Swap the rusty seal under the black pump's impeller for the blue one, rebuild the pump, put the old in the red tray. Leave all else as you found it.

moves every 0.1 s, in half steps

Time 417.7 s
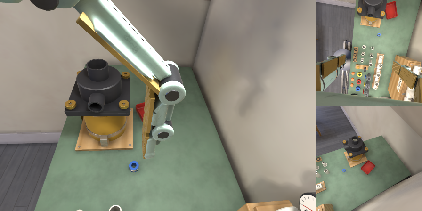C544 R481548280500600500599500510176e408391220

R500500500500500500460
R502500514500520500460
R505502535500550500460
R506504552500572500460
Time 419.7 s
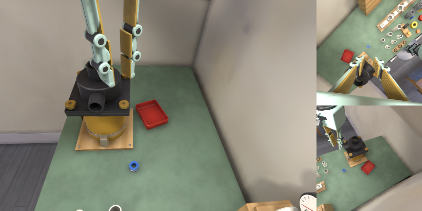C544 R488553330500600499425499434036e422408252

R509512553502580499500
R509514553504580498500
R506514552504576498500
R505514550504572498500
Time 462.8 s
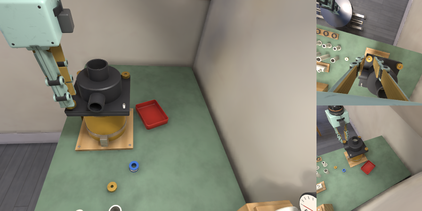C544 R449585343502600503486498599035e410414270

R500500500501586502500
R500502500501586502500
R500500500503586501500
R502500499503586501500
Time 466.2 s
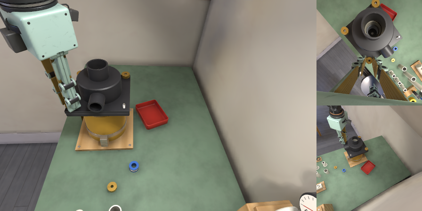C544 R449590343501600503580501440027e412416273

R499498498498412496500
R499498498498414495500
R499498498498414495500
R500498500498414495500
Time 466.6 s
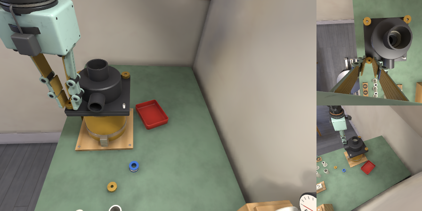C544 R449590343501600503600499499027e412416273

R500500500498414496500
R500500500498414495500
R499500498498414495500
R499500498498414495500
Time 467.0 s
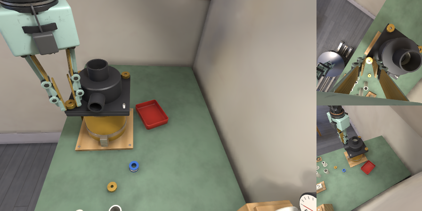C544 R449590343502600502582497557027e411416273

R499500498501414497500
R500500500501414497500
R500500500498414496500
R500500500498414496500
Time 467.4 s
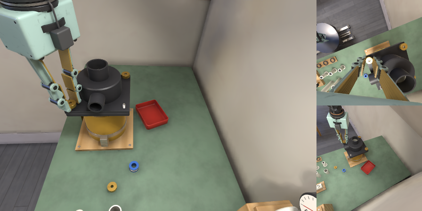C544 R449590343502600502533497594027e411416273

R500500500498414496500
R500500500499414498500
R500500500499414498500
R500500500498416496500
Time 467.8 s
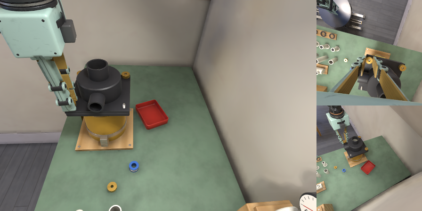C544 R449590343502600503472497596027e411416273

R500500500497416497500
R500500500497414497500
R500498500497438499500
R500498500499472498500
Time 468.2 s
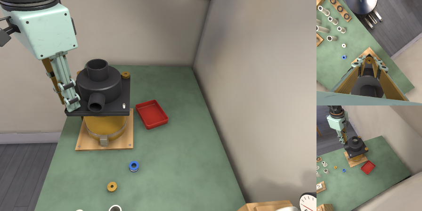C544 R449590343501600503426499567027e412416273

hold
hold
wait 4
R500498500499500498510
R500498500499500498508
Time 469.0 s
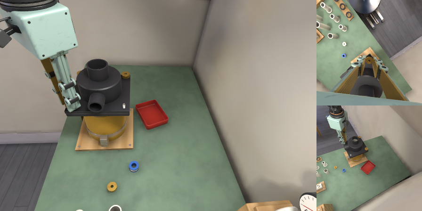C544 R449590343502600503424500565027e411416273

hold
hold
R500498500500500500500
hold
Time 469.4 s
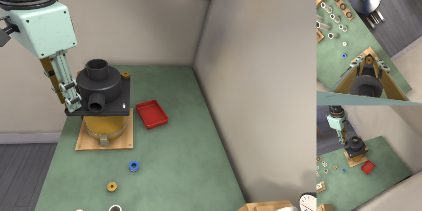C544 R449590343502600503424500565035e411416273

R500496500500510500500
R500486500501542502500
R500476500501572502500
R500476500501584502500
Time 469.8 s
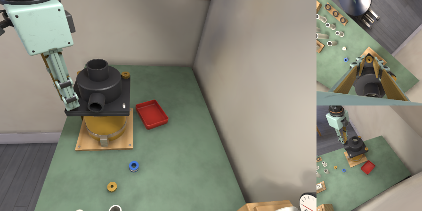C544 R449587343502600503444499583035e410415271

R498484501501586502500
R500492500502586504500
R502496499503586503500
R502500499503586501500
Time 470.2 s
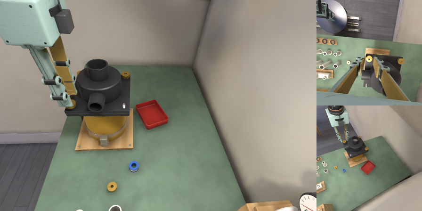C544 R449585343502600503502497600035e410414270

R500502500501586502500
R498500501502586504500
R500500500502586504500
R500500500501586502500
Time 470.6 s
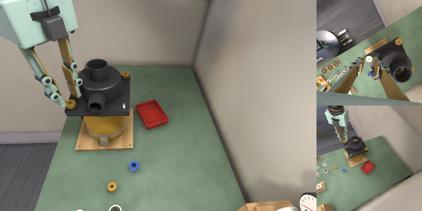C544 R449585343502600503560497580035e410414270

R500500500501586502500
R500500500503586501500
R500500500503586503500
R500500500502586504500
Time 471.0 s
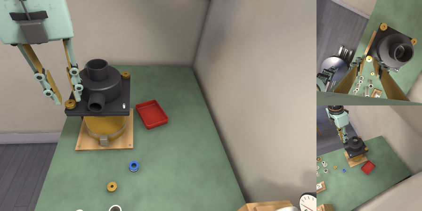C544 R449585343503600503593497537035e409414270

R500500500502588504500
R500500500501586502500
R500500500501586502500
R500500500501586502500
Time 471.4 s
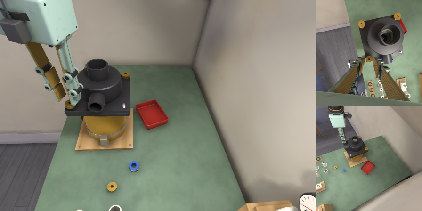C544 R449585343502600502595499468035e410414270

R500500500503586501500
R500502500503586501500
R500508500503586503500
R500514500502586504500
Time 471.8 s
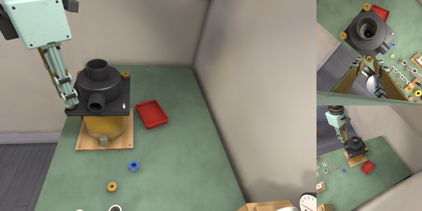C544 R449585343503600503558501419035e410414270

R500522500502586504500
R500526500501580502465
R500518500503552501500
hold
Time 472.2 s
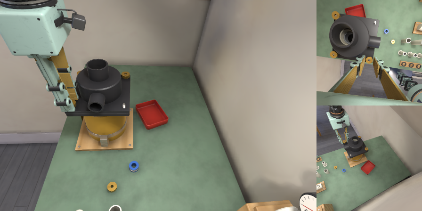C544 R449590343502600503509502400030e411416273

R500500500500502500500
R500498500
hold
hold
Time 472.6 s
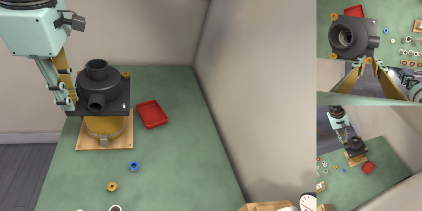C544 R449590343502600502508502400026e411416273

hold
R500498500499466498500
R500498500499430498500
R500498500499414498500
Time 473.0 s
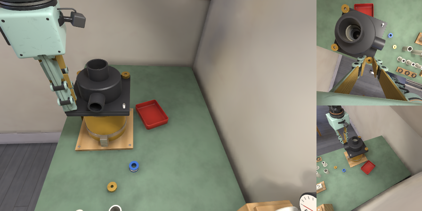C544 R449590343502600503539502408026e411416273

R500498500498414496500
R500498500498414496500
R500498500496414495500
R500498500497414497500
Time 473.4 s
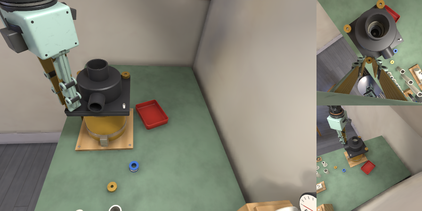C544 R449590343501600503585500447026e411416272

R500498500496414495500
R500498500498414496500
R500498500498414496500
R500498500498414496500
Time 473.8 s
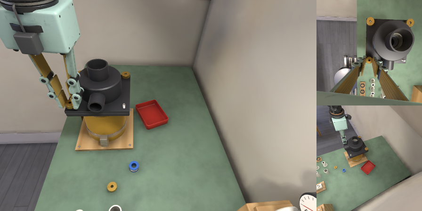C544 R449590343501600503600499506026e412416273

R500498500498414495500
R500500500498414495500
R500500500500414496500
R500500500501414497500
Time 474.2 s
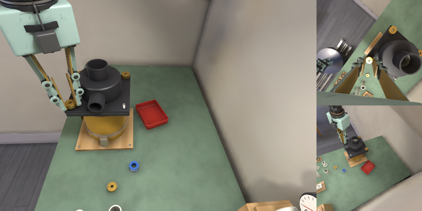C544 R449590343501600503577497563026e411416273

R500500500500414496500
R500500500498414495500
R500500500498414496500
R500500500499416498500
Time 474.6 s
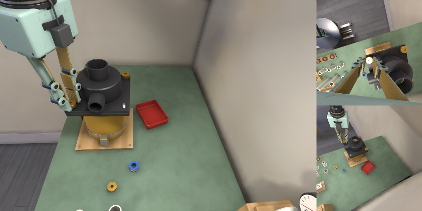C544 R449590343502600502526497597026e411416273

R500500500500414500500
R500500500498414496500
R500500500498414496500
R500500500498414496500
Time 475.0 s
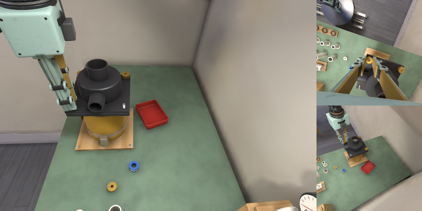C544 R449590343502600503465498594026e411416273

R500500500499414498500
R500500500497416497500
R500500500497438497500
hold
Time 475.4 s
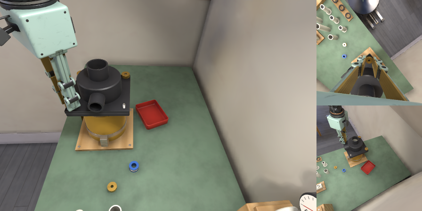C544 R449590343502600502424500565026e411416273

R500498500500494500500
hold
R500500500500500500510
R500500500500500500509
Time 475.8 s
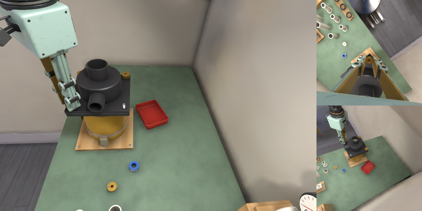C544 R449590343502600503424500565028e411416273

hold
hold
R500498500500502500500
R500490500500526500500
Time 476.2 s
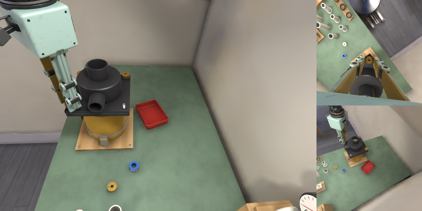C544 R449589343502600502425500566035e411416273

R500478500503558501500
R500474500503580501500
R500480500501586502500
R500490500502588504500
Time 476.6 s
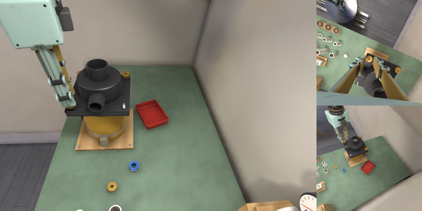C544 R449585343502600503472498596035e410414270

R500496500502586504500
R502498499501586502500
R501500502501588502500
R500500500501588502500
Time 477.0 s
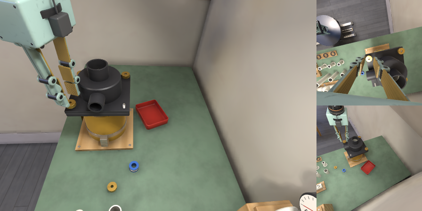C544 R449585343502600502534497594035e410414270

R499498498503586503500
R498500501503586503500
R500500500501586502500
R500500500501586502500
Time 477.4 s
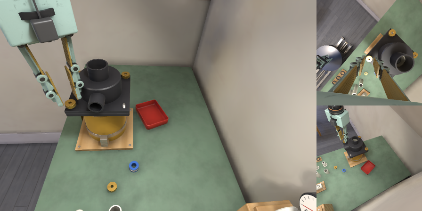C544 R449584343502600503582497557035e409413270

R500500500501586502500
R500500500503588503500
R500502500503588503500
R500500500502586504500
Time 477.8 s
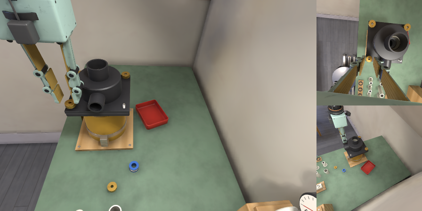C544 R449585343502600503600498504035e410413270

R500500500501586502500
R500500500501586502500
R500500500501586502500
R500500500503586503500
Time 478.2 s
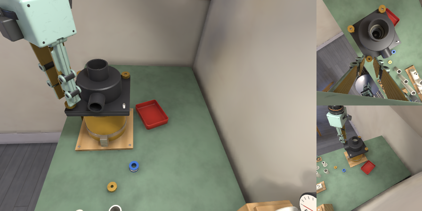C544 R449584343502600502579500439035e409414270

R500500500503586503500
R500500500502588504500
R500500500501586502500
R500502500501586502500
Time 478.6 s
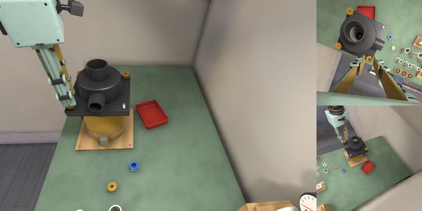C544 R449585343502600502529502404035e410414270

R500500500503586501500
R500500500503588503500
R500500500502586504500
R500498500502586504500
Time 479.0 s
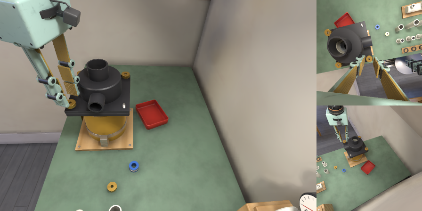C544 R449584343502600503467503406035e410414270

R500500500501586502500
R500500500501588502500
R500500500503588501500
R500500500503586501500
